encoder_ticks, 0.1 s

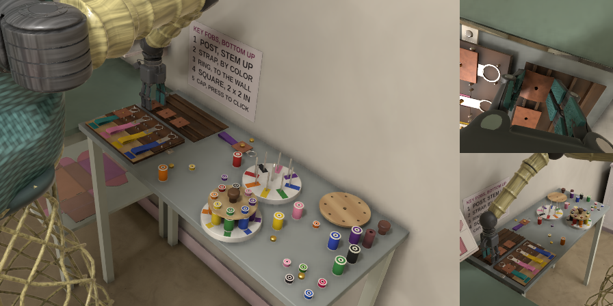R joints 91 -9 46 67 111 51 -13, 751 223 28, -1 -1 -100, 99 -16 -1, 52. Torso joints 845. Base. Camera -363 -900 905, 68 46 -57, 60 -79 7
3079,1948,2576,2814,3314,2631,1904,52,845,0,0,2048

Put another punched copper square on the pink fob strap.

3084,1950,2578,2818,3314,2632,1905,52,845,0,0,2048
